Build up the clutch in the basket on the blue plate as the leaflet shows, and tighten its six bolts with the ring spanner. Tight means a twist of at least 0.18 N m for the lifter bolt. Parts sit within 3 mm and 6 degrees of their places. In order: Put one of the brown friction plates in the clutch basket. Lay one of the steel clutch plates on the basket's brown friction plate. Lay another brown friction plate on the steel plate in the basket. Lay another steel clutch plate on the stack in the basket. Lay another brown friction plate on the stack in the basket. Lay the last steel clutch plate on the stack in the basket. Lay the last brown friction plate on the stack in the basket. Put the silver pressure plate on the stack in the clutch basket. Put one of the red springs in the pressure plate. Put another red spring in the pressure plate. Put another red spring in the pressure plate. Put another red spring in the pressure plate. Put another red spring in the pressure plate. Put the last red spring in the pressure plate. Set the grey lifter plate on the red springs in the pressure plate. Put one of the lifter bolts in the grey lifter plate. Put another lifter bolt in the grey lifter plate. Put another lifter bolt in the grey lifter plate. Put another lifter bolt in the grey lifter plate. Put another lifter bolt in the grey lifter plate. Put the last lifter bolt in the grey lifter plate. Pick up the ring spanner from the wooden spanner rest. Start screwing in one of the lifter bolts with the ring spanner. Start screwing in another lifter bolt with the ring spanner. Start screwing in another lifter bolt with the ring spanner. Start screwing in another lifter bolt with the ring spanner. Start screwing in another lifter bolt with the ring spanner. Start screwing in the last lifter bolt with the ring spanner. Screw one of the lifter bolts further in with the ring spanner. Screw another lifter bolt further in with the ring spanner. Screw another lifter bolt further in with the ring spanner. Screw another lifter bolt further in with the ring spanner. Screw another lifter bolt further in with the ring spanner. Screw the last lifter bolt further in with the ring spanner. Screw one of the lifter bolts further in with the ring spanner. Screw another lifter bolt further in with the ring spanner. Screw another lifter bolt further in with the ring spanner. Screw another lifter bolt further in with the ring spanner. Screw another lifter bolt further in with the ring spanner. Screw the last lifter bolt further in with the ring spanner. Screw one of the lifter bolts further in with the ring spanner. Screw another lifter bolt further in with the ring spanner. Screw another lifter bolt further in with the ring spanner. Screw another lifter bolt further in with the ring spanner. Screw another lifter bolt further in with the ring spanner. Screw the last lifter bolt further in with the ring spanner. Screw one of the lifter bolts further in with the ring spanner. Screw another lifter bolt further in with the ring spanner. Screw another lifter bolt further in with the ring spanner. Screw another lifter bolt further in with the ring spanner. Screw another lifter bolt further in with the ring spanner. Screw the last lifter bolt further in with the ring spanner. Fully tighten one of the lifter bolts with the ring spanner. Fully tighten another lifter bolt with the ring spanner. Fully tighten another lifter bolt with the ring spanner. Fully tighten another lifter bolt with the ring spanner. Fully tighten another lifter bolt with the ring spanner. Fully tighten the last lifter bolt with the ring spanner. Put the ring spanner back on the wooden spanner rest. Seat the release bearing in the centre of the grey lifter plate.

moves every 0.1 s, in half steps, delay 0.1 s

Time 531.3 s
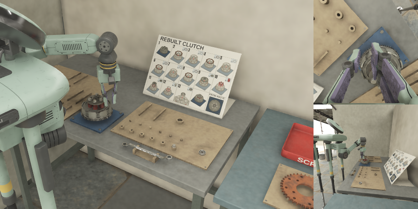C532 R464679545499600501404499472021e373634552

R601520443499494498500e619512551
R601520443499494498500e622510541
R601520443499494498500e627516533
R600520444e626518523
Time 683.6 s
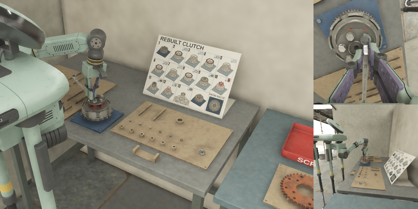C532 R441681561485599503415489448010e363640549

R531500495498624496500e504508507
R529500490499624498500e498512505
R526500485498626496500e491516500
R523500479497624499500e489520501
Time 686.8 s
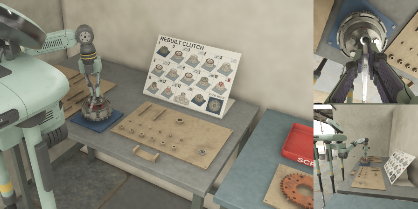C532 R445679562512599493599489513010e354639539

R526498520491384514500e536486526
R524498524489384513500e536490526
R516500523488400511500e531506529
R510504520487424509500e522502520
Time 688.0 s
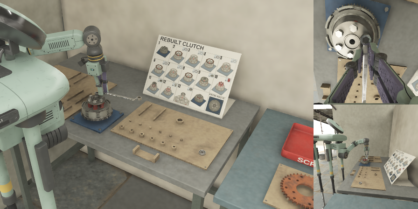C532 R450680567511599505533492594010e359637543

hold
R495500494498524501500
R490502489500554500500
R484502486499588498500e491568527
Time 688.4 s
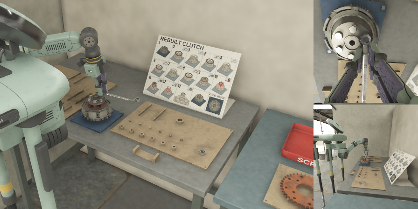C532 R450680566513599507543489590010e356638542

R477500487498608501500e499580537
R475500490498618501500e501564529
R473500496499620503500e500520509
R474500502501618502500e502494499
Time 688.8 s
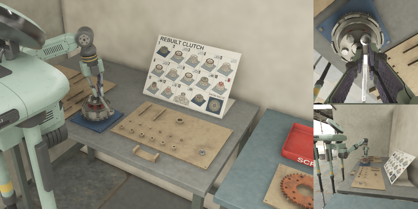C532 R446680563514599495593488536010e355652547

R474500507501618502500e504474494
R476500515501620502500e508474498
R480500517503618501500e514474502
R484500522503620501500e519474506
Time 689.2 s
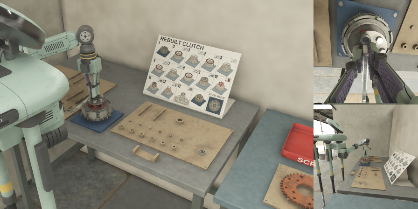C532 R441680564506599486589488455010e356650547

R489500526502622499500e521470505
R494500528502624499500e524462503
R501500529504624498500e525466505
R507500528504624498500e526480511
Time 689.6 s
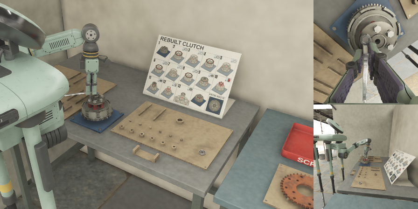C532 R438681569493599486524488404010e359644548

R514500527502626499500e524486512
R519500524501626497500e524490512
R523500519501626497500e517496511
R527500513501624497500e512494505
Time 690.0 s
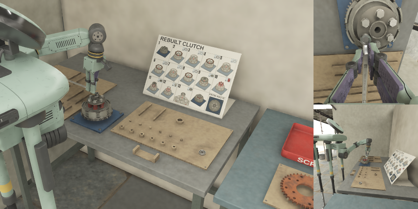C532 R440681574485599497441488420010e364641550

R530500507499626498500e509504509
R531500500498626496500e502504504
R530500493498626496500e498514505
R528500488498622496500e490512498
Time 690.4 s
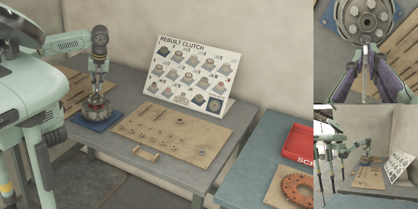C532 R445681576489599511401489507010e366641551

R525500483497622499500e489520501
R520500483497608499500e490532507
R515500486497584499500e493530508
R509494491496548500500e496506500
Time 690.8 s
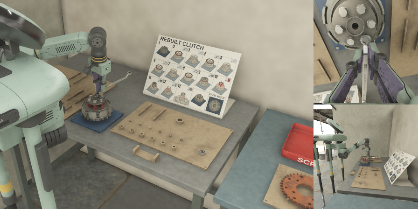C532 R449681574498599516427488568010e364645552

R503486496497514499500
R498484501499482498500
R493490504500456500500
R485498506500426500500
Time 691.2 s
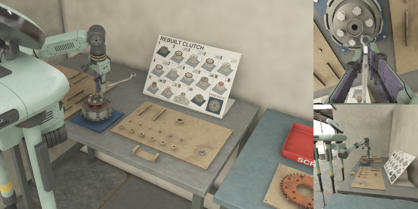C532 R449679573499599514430489571010e364644551

R477500503500400500500
R470498499500382500500e500468482
R469498496500378500500e498488492
R469500491502380499500e494502496
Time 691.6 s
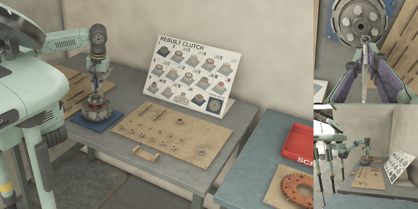C532 R443678573489599509401489495010e364636547

R470500486500382500500e491506496
R471500479500380500500e486504491
R474500475500378500500e482502487
R478498471500378500500e477506485
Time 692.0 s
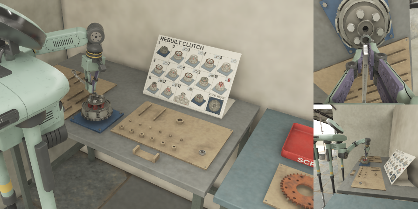C532 R437679569486599497439489422010e361637545

R484498468500380500500e476508483
R487500466500378500500e472506476
R492500463500378500500e473504473
R498498465500378500500e473506473
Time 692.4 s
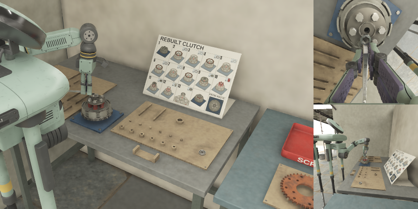C532 R435679564492599489508490401010e357638542

R503498467498376501500e474500471
R508500471498380501500e476502474
R513500473498382501500e478500475
R515500477500382500500e481502476
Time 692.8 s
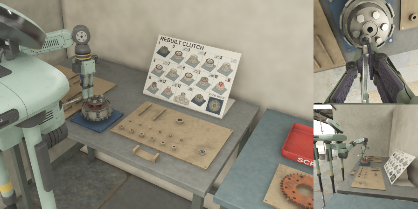C532 R436678557504599487580489441010e351638536

R518498482500384500500e485498479
R519498488497388504500e496498493
R522500495496386509500e511496512
R524500503493382513500e524498528
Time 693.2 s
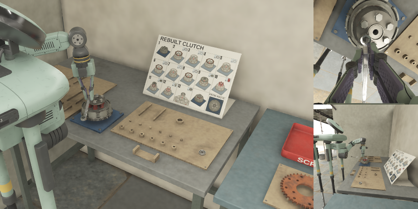C532 R439678554511599493598491518010e348638532

R525500514491380514500e531506543
R521500519489390513500e530508541
R515502520488412511500e527502531
R508504516488442508500e517496516
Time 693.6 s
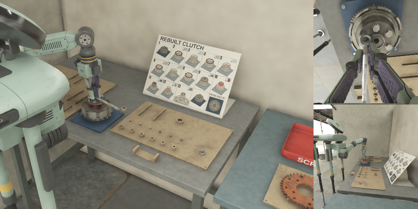C532 R444679556507600493555502583010e354638539

R504506507493472504500e507498505
R500506500e497502499
R496502493504500498500e490504494
R495502491511500495500
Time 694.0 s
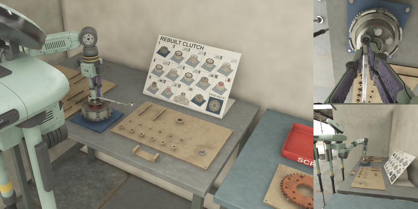C532 R445680558505599491539507592010e356638541

R495502491523500488500
R497502490526500485500
R499500494515500490500
hold
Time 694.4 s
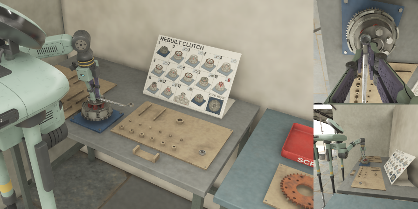C532 R444680556513599507539488592010e349640535

hold
R495502494499524498500
R488502490499554498500
R483502489500586500500
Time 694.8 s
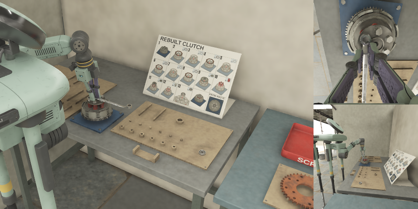C532 R443680555514599506549488587010e349641535

R478502489499608503500e508582546
R474502493499616503500e508560532
R472500499498620501500e501516506
R472500503501620502500e496478488
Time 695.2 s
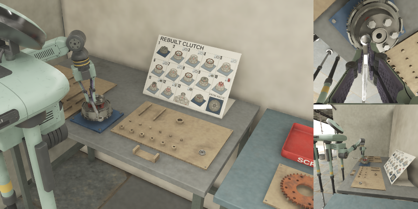C532 R440681553514599494594488531010e349656542

R475500508503618501500e501460484
R478500514503618501500e507454487
R481498519501618502500e512454494
R485498523503618501500e517456498
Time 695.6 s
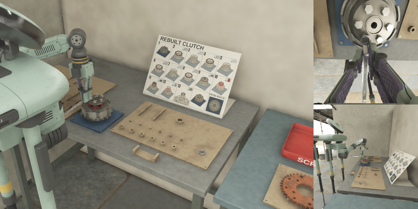C532 R435681554505599485586488450010e349650540

R491500527502622499500e521464505
R497500529504624498500e523472510
R503500528504624498500e525478514
R509500527504626498500e524484517
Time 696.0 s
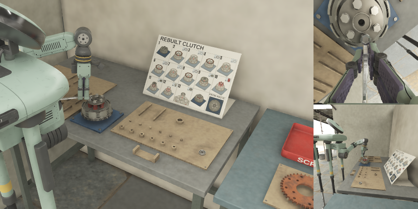C532 R432681558492599487518488402010e353643541

R515498526501624497500e523484515
R521498523501626497500e523488515
R524500517501622497500e519498515
R528500510501624497500e514496509
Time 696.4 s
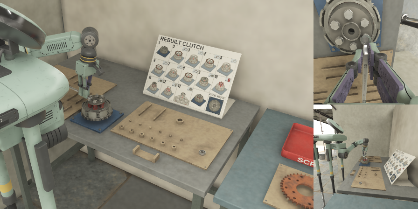C532 R434681563485599498436488424010e357640544

R530500505498626496500e506504508
R530500498498624496500e504508507
R529498492498624496500e500512504
R528498485497626499500e495516503
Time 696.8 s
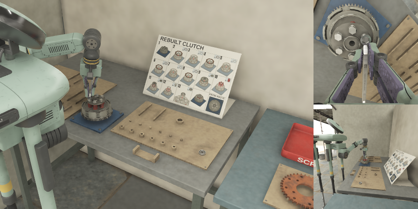C532 R440681565490599512401488512010e359641546

R525500483497622499500e490516498
R518500482497606499500e490526503
R512498485497582499500e495534512
R507492492496548500500
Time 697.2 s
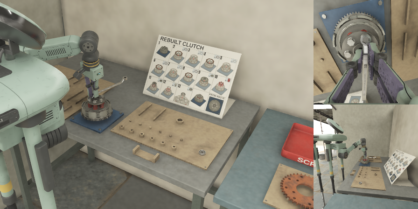C532 R443681563499599516432488572010e357644546

R503484496497514499500
R501484502499482498500
R498492510500456500500
R495498516500426500500
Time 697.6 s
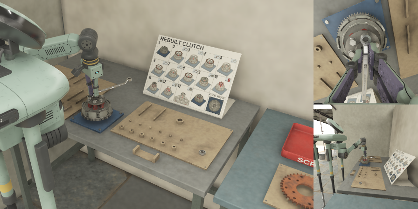C532 R444678562500599514434489575010e357646547

R492500520500400500500
R489498517500382500500e518466495
R487498514502378499500e518490509
R486500507502378499500e513502511
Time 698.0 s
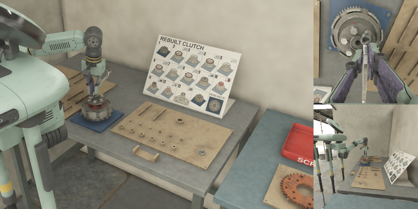C532 R442678566490599510401489512010e360637544

R486500503500380500500e506496504
R489500497500380500500e504498503
R491500491502378499500e501504502
R494500488503378501500e495506498
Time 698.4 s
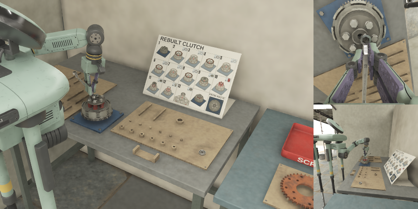C532 R439679566486599499427489433010e362637546

R496498484500380500500e492502493
R504498482500378500500e488500490
R509498482500376500500e488502490
R515500481500376500500e487510493
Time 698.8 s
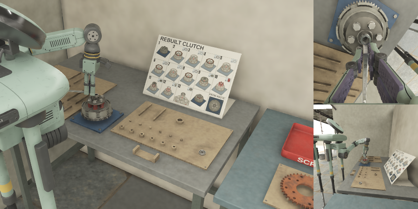C532 R439679563491599489503489401010e360637545

R519500481500376500500e486504489
R523500484500380500500e488502490
R528498488500382500500e490504494
R532500492500384500500e496502497
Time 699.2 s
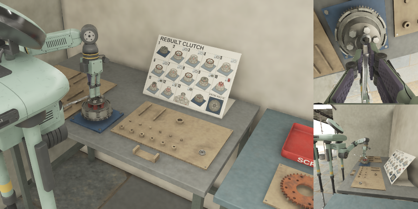C532 R444679559504599487584489447010e357638542

R535500498497384499500e499498498
R535500502499382503500e509500509
R538498508497384508500e526502525
R537498515496384513500e540502538
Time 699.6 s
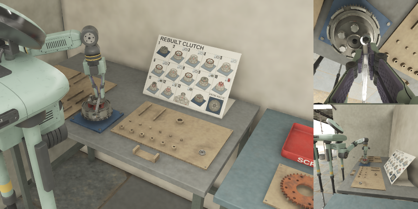C532 R451679559511599494596491526010e359638544

R532500519491382514500e541500535
R523500519489390513500e533490521
R515502520488410511500e525478505
R507504514490442507500
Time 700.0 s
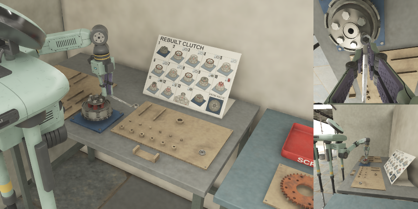C532 R456679563506600493557502582010e365637549

R504506507495472503500
R498504501
R496502493501500497500
R495502491510500493500e478514493
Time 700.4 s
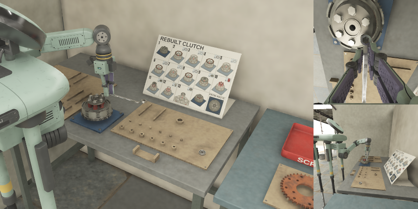C532 R457680564505599491541506591010e367634548

R495504491523500488500e463520485
R498502492527500486500e460518480
R499500494515500490500
hold
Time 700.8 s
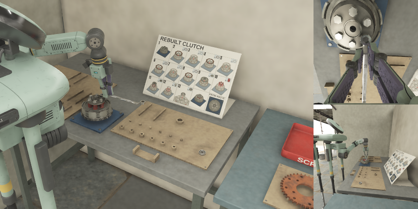C532 R456680563513599507541489591010e361637545

hold
R495502494500524500500
R488502490500552500500
R483502489500584500500
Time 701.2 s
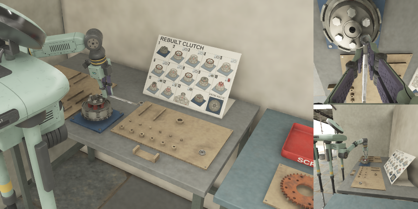C532 R456680562514599506551488585010e360638545

R477502490498608501500
R474502493498618501500
R472502499499620503500e510546524
R473500505501620502500e509508509
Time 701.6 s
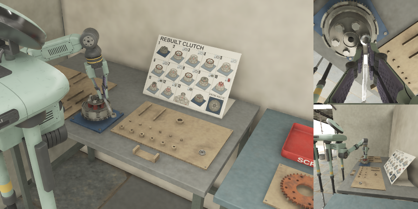C532 R452681560515599494595487528010e359652550

R476500510501616502500e504476495
R479500515501620502500e504460491
R481500519503620501500e512458494
R485500523503620501500e519466502
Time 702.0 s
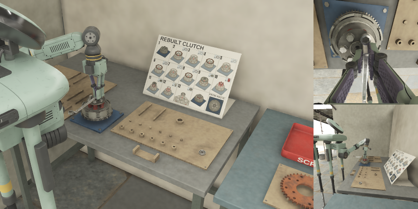C532 R447681561505599485584488447010e360651551

R491500527502620499500e521466502
R497500529502624499500e523462502
R504500529504626498500e525470505
R510500529504626498500e528480510
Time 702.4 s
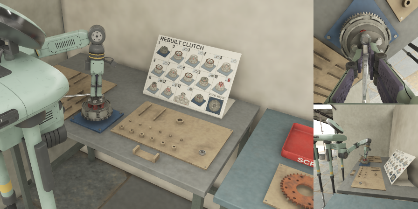C532 R444681565492599486516488402010e364644551

R515500526501626497500e525484510
R522500520501624497500e523490510
R524500517501624497500e519498511
R528500510501626497500e514494506
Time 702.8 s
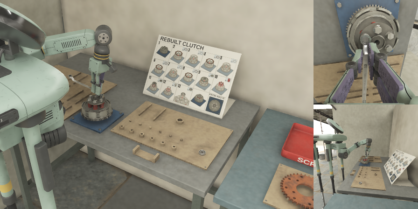C532 R446681570484599498434488426010e369640553

R530500505498624496500e508504507
R530500498499626498500e502504504
R529500492499626498500e499518507
R528500485497626499500e491512500
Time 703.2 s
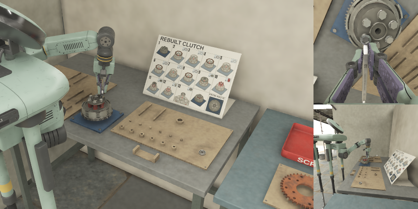C532 R451681572488599511401488503010e371641555

R524500481496624500500e487520502
R518500482497606499500e490532507
R512500485497584499500e488516499
R507494492496546500500e492486488
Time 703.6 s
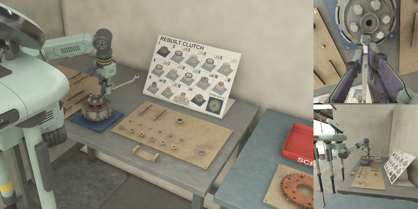C532 R455681570500599516433488573010e369645555

R503486496497514499500
R498484501499482498500
R496492505500456500500
R488498508500426500500e509470491
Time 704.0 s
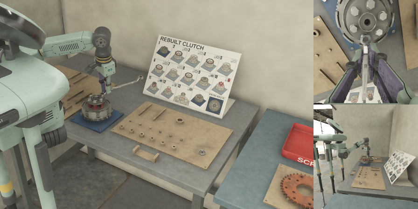C532 R455679569499599515432489573010e368640553

R484500508500400500500e508462485
R478500505500386500500e508466485
R476500501500382500500e506478490
R475498495502380499500e501500502
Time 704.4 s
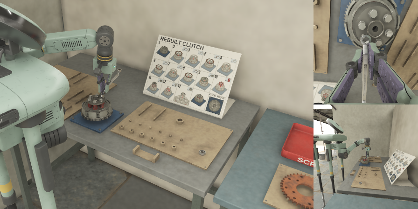C532 R452679570490599511402489516010e370635551

R475498490502378499500e496500497
R477500485500380500500e493500495
R477500482500380500500e488508495
R481500476500378500500e482512496
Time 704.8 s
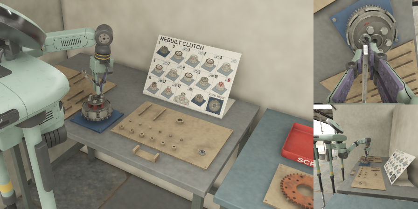C532 R447679568486599500423489437010e369634550

R485500472500376500500e478508489
R491498469500378500500e478508489
R495498469500380500500e476512488
R501498468500380500500e476514488
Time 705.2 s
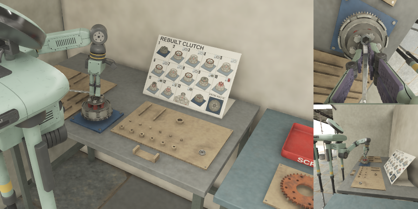C532 R444679562491599489499489401010e365636548

R507500470498380501500e475506482
R512500471498380501500e478506484
R514500475498384501500e479500481
R519500479500386500500e482500482
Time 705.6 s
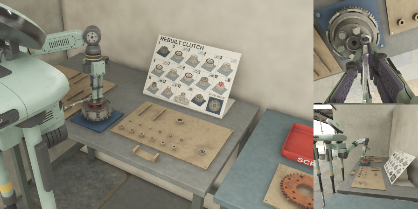C532 R446679556502599486574489434010e360638544

R521498485500386500500e486498487
R526498489499384503500e500500500
R527500495497386508500e516498514
R530500501496384513500e532496526
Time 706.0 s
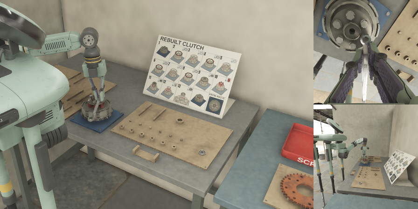C532 R452679553511599493598491520010e358638543

R526500511492384515500e538494530
R523500518489392513500e536496526
R516502519488414511500e527500522
R510504515488442508500e521498514
